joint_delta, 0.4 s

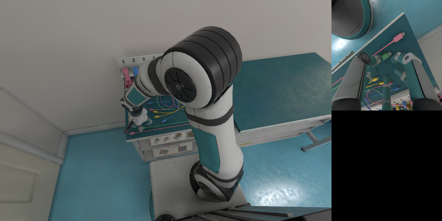R joints -38 18 126 -11 31 47, 418 248 54, 12 -3 -99, 99 0 12, 41, tips 0 -28 147, 27 -9 147, 17 23 147, -17 23 147, -28 -8 146. Torso joints 622. Base. Head -10 56. Camera 12 176 756, 55 -10 -83, -17 -99 0

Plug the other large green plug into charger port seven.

R467511555259383763499t500500500i500500500m501500500r500500500l500500500 B500500500
